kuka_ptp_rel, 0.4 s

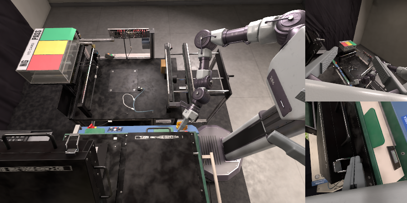R joints 51 33 -110 106 20 -29 -55, 465 48 391, 53 69 -49, 0 -57 -82, 0. L joints 100 86 -26 140 -55 23 -43, 361 211 996, 69 -71 -17, -72 -70 -1, 104. Torso joints 934. Camera 604 317 1264, 0 -46 -89, -100 2 -1

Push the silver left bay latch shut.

R: PTP_REL {A1 2.15, A2 3.14, A3 -1.38, A4 2.74, A5 -0.02, A6 0.64, A7 0.82}
L: PTP_REL {A1 0.51, A2 -0.64, A3 0.20, A4 -0.13, A5 -0.79, A6 0.05, A7 0.24}
SET_torso({t1 -1.5})
